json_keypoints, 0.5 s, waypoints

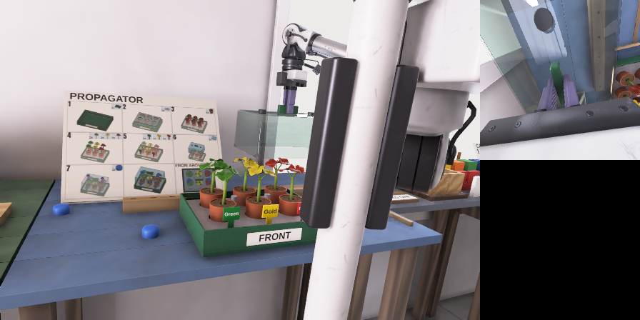R 809 6 253, -1 0 -100, -98 -21 0, 14. Base. Camera -192 327 301, 96 -17 -21, -16 -98 8
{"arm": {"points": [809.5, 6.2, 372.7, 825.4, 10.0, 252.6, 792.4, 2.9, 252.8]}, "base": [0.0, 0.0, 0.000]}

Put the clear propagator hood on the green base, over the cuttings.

{"arm": {"points": [652.8, 46.8, 439.3, 662.3, 49.1, 319.3, 641.9, 44.7, 319.4]}}
